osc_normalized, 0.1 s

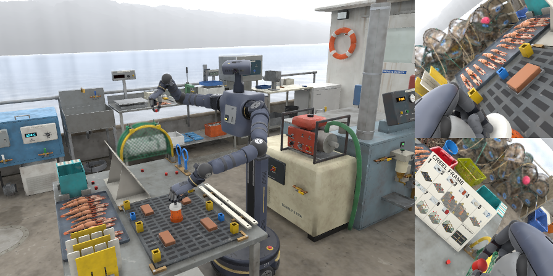R 496 -322 426, 0 0 -100, 100 9 0, 5, tips 15 33 124, 15 61 125, 7 45 64, -10 41 58, -22 41 52. L 703 363 102, 19 -15 -97, -93 29 -23, 0, tips 21 -44 80, 18 -45 123, 6 -44 75, -10 -40 66, -22 -39 60. Base. Camera 1231 1576 829, -49 -82 -29, -85 52 -3

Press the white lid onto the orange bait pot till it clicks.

[0.000, 0.000, 0.000, 0.000, 0.000, 0.000, 1.00, 0.000, 0.000, 0.000, 0.000, 0.000, 0.000, 0.000, 0.000, 0.000, 0.000, 0.000, 0.000, 0.000, 0.000, 0.000, 0.003, -0.008, 0.082, 0.000, 0.000, 0.000, 1.00, 0.000, 0.000, 0.000, -0.001, -0.006, 0.002, 0.000, 0.000, 0.000, 0.000, 0.000, 0.000, 0.000, 0.000, 0.000, 0.000, 0.000, 0.000]
